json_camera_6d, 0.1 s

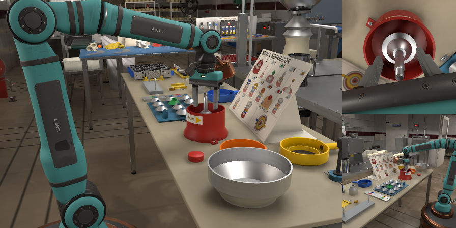R 124 -34 1226, 3 95 30, -85 -13 51, 67. Camera 445, -3 -95 -30
{"arm": {"position": [0.124, -0.034, 1.226], "rotation": [-0.527, 0.268, -0.807, -0.850, -0.135, 0.510], "gripper": 0.067}}

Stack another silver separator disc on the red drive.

{"arm": {"position": [0.118, -0.089, 1.222], "rotation": [-0.527, 0.268, -0.807, -0.850, -0.135, 0.510], "gripper": 0.067}}
